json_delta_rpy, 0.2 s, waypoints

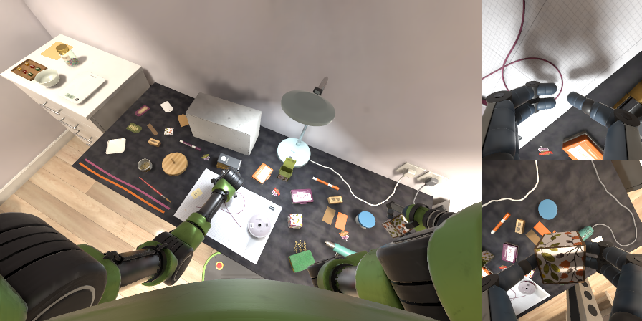R 244 -526 266, 2 -3 -100, -89 -46 0, 50, tips 0 -34 133, 12 34 134, -12 34 134. L 463 42 31, -9 0 -100, 99 13 -9, 14, tips 0 16 129, 12 -15 131, -12 -15 131. Base. Head 0 62. Camera 97 -2 1015, 47 0 -88, 0 -100 0

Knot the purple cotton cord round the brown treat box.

{"right": {"grip": 0.28, "thumb": {"thumb_x": 0.0, "thumb_y": 3.0, "thumb_z": -0.8}, "index": {"index_x": 0.0, "index_y": -3.2, "index_z": -0.5}, "middle": {"middle_x": 0.0, "middle_y": -3.2, "middle_z": -0.6}}, "left": {"position": {"x": -0.3, "y": 0.3, "z": -4.8}, "thumb": {"thumb_x": 0.0, "thumb_y": 0.1, "thumb_z": 0.7}, "index": {"index_x": 0.0, "index_y": 0.1, "index_z": 0.3}, "middle": {"middle_x": 0.0, "middle_y": -0.1, "middle_z": 0.3}}}
